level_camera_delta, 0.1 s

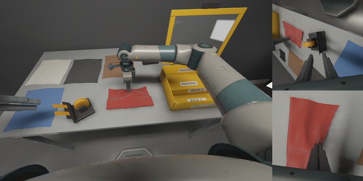R -48 566 414, 1 99 -11, -9 11 99, 2. L -457 427 224, 52 79 34, -66 62 -43, 29. Base. Head -6 54. Camera 1459, 0 81 58, 100 0 0

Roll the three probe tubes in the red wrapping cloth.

R499489509493500499502 L500500500 B500500500
